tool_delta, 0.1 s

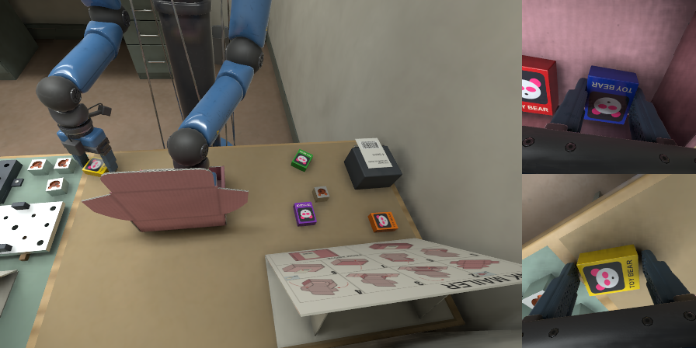R -421 605 418, -2 99 -14, 98 0 -18, 76. L -110 602 285, 2 99 -13, 99 0 10, 49. Base. Camera 623, 7 83 56, 100 -8 0

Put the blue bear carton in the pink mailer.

R500500501500500500484 L500500500500500500510 B500500500
